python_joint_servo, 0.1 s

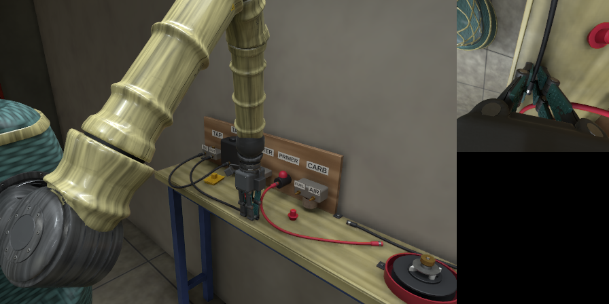R joints 141 9 8 118 -27 -27 128, 649 -209 18, 0 0 -100, 97 -22 0, 12. Torso joints 536. Camera -135 -634 565, 79 50 -36, 53 -85 -2
arm.servo_j([2.467, 0.155, 0.135, 2.055, -0.468, -0.469, 2.229])
arm.gripper.move(0.012)
torso.move(0.536)

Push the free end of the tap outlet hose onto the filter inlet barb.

arm.servo_j([2.464, 0.155, 0.134, 2.055, -0.469, -0.465, 2.229])
arm.gripper.move(0.000)
